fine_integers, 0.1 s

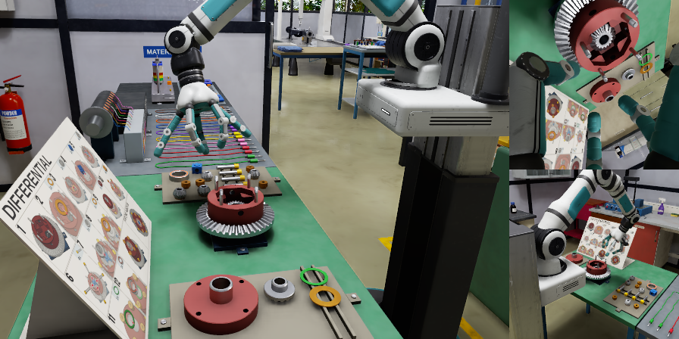R 596 157 200, -23 41 -88, -20 87 45, 62, tips 0 -39 146, 113 -37 129, 23 32 147, -23 32 147, -112 -37 129. Base. Camera 565 1079 513, -8 -92 -37, -100 8 2
59576,15719,20047,3714,-28571,-6661,6229,0,-3882,14629,11313,-3686,12876,2311,3164,14678,-2313,3194,14672,-11237,-3660,12909,0,0,0

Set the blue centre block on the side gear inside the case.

59614,15744,17940,3716,-28594,-6650,6247,0,-3884,14624,11332,-3666,12865,2327,3133,14669,-2300,3120,14660,-11227,-3705,12897,-13,19,-1
